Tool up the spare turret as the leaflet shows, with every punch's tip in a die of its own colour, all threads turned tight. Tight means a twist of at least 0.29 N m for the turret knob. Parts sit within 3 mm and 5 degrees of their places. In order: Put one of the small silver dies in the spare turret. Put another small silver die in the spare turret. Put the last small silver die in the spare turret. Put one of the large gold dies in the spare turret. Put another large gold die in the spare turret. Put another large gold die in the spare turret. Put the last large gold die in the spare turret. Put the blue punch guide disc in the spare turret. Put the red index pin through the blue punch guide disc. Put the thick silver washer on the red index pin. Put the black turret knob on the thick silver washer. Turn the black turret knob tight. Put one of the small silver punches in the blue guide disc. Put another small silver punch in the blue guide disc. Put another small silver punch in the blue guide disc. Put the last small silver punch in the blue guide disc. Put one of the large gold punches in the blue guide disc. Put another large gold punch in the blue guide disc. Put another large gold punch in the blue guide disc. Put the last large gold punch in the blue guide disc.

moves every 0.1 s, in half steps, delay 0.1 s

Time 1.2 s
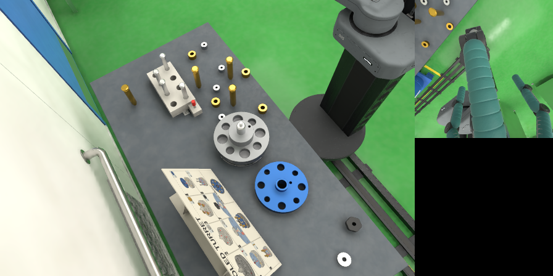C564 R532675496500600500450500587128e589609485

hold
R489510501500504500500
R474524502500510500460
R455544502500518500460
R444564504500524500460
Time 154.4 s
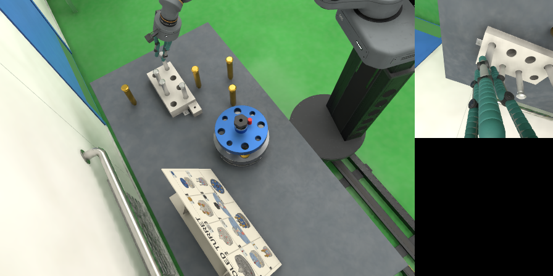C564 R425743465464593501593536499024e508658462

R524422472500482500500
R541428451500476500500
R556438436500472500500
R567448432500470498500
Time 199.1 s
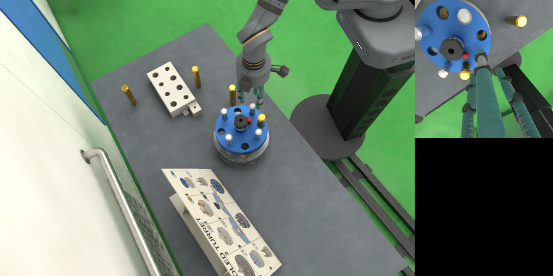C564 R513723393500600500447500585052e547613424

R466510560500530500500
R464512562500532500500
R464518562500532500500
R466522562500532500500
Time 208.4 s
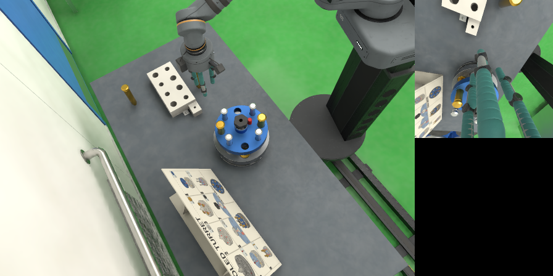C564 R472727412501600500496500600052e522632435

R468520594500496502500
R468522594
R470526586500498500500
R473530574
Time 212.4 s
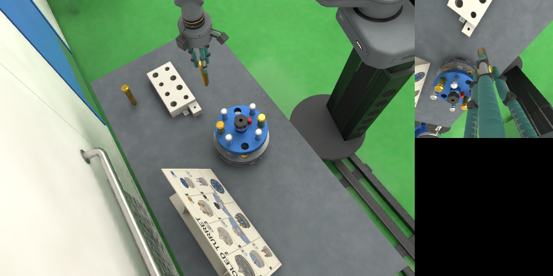C564 R474709418499600500467500594030e527623442

R548454409498484500500
R546454409500484500500
R546454409500484500500
R546456409500484500500
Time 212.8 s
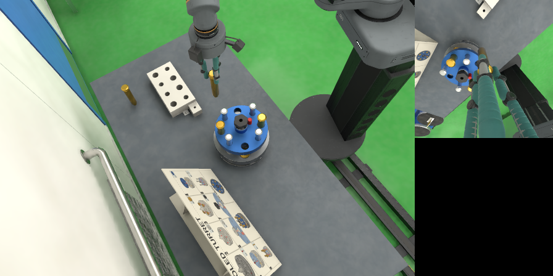C564 R483701401500600500457500590030e534618431

R548458409500484500500
R548462409500484500500
R548474407500484500500
R548488405498484500500
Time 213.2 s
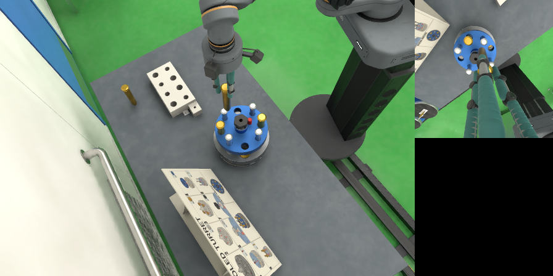C564 R495691379500600500445499584030e540617419

R548514409498484500500
R543538419500484500500
R532564440500486500500
R519580461498486500500
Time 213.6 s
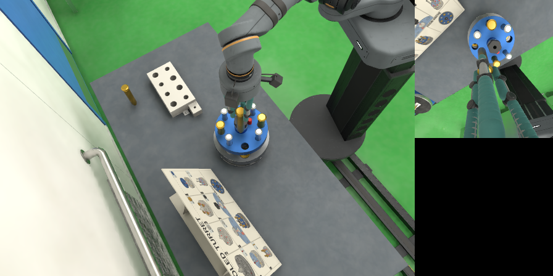C564 R504695362500600500437500577030e544621406

R509574485498488500500e492530493
R504556498498492500500
R502530502
hold
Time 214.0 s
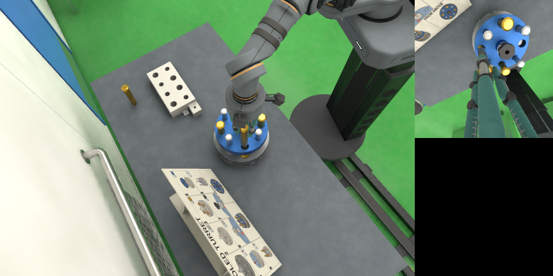C564 R507712357500600500430500572030e543627402

hold
hold
R500500502
R500504502500498498500
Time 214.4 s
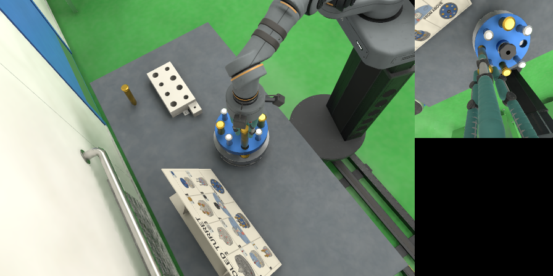C564 R507712357500600499430500572030e543627403

R502510502
R502512500
R502516502
R502520502
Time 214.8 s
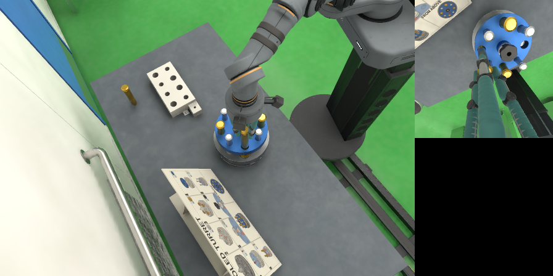C564 R507715357501600500430501571030e542628402

R500524502
R500528500
R502532500
R502534500
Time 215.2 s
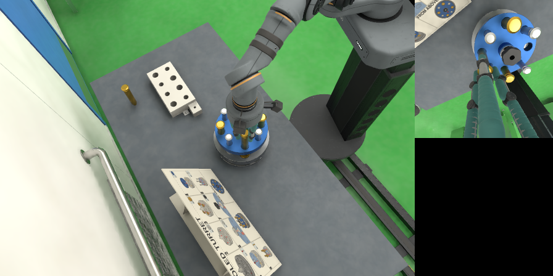C564 R507722357501600500430501571030e541631402

R502532500
R500530500
R500526500
R502522502
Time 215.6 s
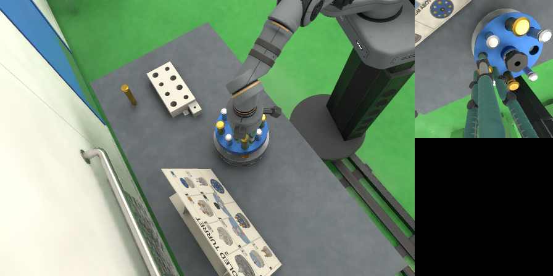C564 R507729357501600500430501571030e540634401

R502516502
R502514502
R500506500
R500500500
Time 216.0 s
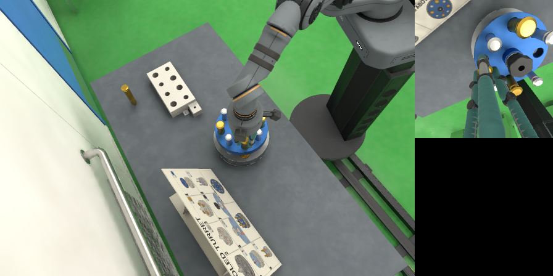C564 R507733357500600499430501571030e540636400

hold
hold
R502504500500500500510
R502504500500500500508
hold
